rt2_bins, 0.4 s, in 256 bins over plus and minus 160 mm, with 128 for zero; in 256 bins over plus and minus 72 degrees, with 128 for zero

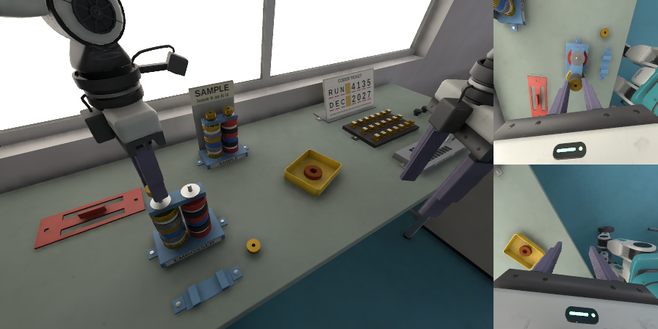R 377 -320 1052, 0 0 -100, -98 21 0, 69. L 427 138 1045, 0 0 -100, -80 -60 0, 31. Base. Head -4 41. Camera 154 -6 1329, 75 -6 -66, -8 -100 0

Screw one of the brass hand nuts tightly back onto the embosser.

0 128 128 128 128 128 128 117 128 128 121 128 128 128 214 128 128 128 128 128
